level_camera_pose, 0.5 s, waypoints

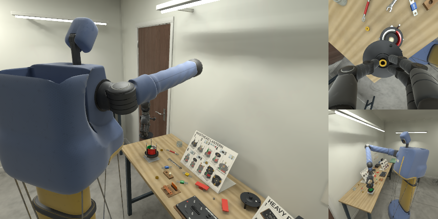R -132 703 1453, 1 99 11, -26 11 -96, 22, tips 0 -22 176, 15 23 178, -15 22 178. Base. Camera 1780, 1 32 95, 100 -3 0
R467676613501599511474511404022t500500500i500500500m500500500 B500500500

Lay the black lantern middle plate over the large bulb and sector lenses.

R464678608500600502478502402008t500516494i500487496m500488496
